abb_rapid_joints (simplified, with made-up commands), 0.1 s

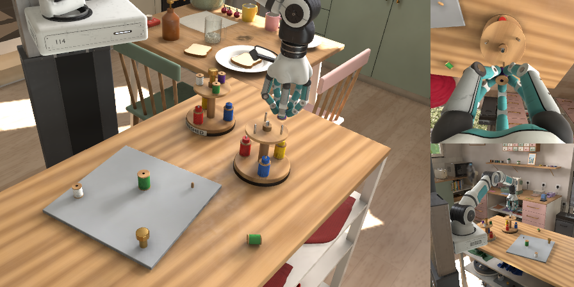R joints -31 58 51 0 71 -33, 672 372 208, -1 0 -100, 43 90 0, 18, tips 0 -18 146, 16 -6 147, 10 13 146, -10 13 147, -17 -6 147. Torso joints 724. Base. Camera 1370 -234 754, -69 41 -59, 48 88 5
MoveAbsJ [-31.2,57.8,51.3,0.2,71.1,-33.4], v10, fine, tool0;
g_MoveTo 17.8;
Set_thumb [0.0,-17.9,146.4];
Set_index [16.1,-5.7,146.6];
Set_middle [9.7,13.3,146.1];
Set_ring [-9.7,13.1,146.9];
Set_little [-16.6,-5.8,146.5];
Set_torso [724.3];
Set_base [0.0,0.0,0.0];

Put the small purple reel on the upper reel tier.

MoveAbsJ [-31.3,59.2,50.5,0.3,70.2,-33.2], v100, fine, tool0;
g_MoveTo 3.3;
Set_thumb [0.0,-7.4,140.8];
Set_index [1.2,-0.3,137.7];
Set_middle [2.4,1.4,138.1];
Set_ring [-0.5,-0.8,137.9];
Set_little [-0.8,-2.3,137.6];
Set_base [-0.1,-0.2,0.0];
